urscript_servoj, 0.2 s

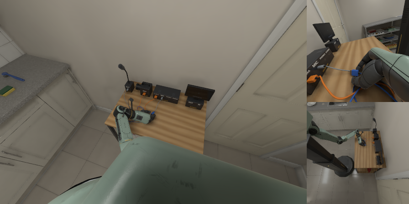R joints 51 21 67 -57 -99 161, 231 -538 877, -23 -71 -67, -95 32 0, 14, tips 20 33 149, 20 79 150, 8 52 90, -14 48 80. Torso joints 722. Base. Head -71 53. Camera 54 -70 1694, 20 -57 -80, -95 -32 0
servoj([0.8913, 0.3583, 1.1679, -0.9885, -1.7311, 2.8067])
rq_move(224)
set_thumb([0.020, 0.033, 0.149])
set_index([0.020, 0.079, 0.150])
set_middle([0.008, 0.052, 0.090])
set_ring([-0.014, 0.048, 0.080])
set_torso([0.722])
set_base([0.000, 0.000, 0.0000])
set_head([-1.2398, 0.9247])

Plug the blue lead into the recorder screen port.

servoj([0.8901, 0.3625, 1.1602, -0.9873, -1.7302, 2.8089])
rq_move(243)
set_thumb([0.020, 0.041, 0.147])
set_index([0.022, 0.071, 0.148])
set_middle([0.008, 0.052, 0.088])
set_ring([-0.014, 0.048, 0.078])
